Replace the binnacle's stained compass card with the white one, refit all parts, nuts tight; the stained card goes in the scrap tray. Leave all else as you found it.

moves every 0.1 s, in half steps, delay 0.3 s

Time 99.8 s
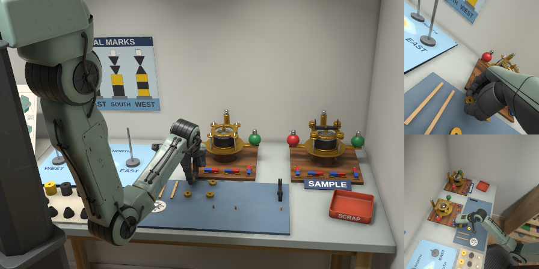C527 R477713574500600500515500599017t519538649i530574650m508573650r487551567e433678473

hold
Rt501508498i500496499m500496498
R500498500t500503500i500499500m500498500
Rt500499500i500501500m500501500
R500498500
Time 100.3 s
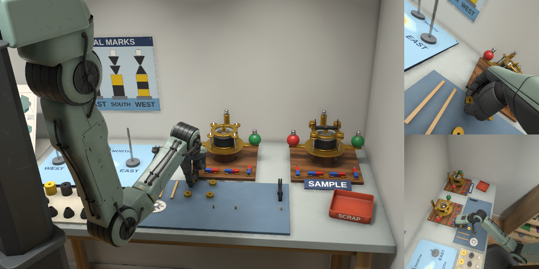C527 R477714574500600500515500599017t519538649i531574650m508573650r487551567e433678473

R500496500i500501500m500501500
R500490500t500499500i500501500m500501500
R500476500t500497500i500503500m500503500
R502464501t500493500i500507500m500509500r500499503
R504456506t500491500i500510500m500511500r500497507
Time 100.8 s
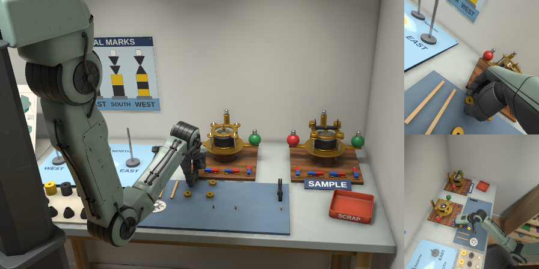C527 R477713573500600500515500599021t519536649i531576650m508575650r487551567e433678473

R508452512t500490500i500511500m500511500r500497508
R514448520t501490500i500511500m500510499r500499507
R518450526t501489500i500511500m500510499r500500505
R521448529t500489500i500511500m500511500
R522448527t500488500i500511500m500511500r500500502
